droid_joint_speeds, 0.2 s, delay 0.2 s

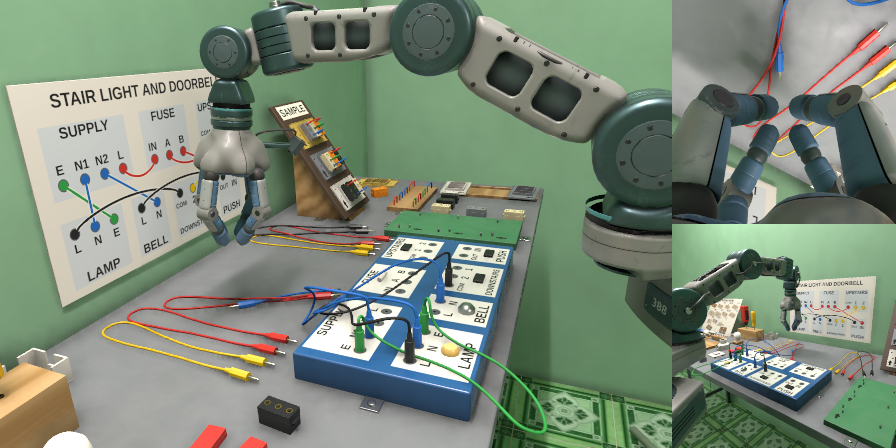R joints 6 30 54 46 -18 75 -70, 688 -294 137, 11 2 -99, 61 79 8, 21, tips 0 -20 157, 20 0 157, 0 20 157, -20 0 157. Torso joints 571. Base. Camera 651 449 396, -16 -93 -33, -98 18 -5

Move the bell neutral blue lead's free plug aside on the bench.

[-0.11, 0.11, 0.15, 0.13, 0.19, -0.29, -0.21, 0.87, 0.000, 0.000, 0.000, 0.000, 0.000, 0.000, 0.000, 0.000, 0.000, 0.000, 0.000, 0.000, 0.000, 0.000, 0.000, 0.00]
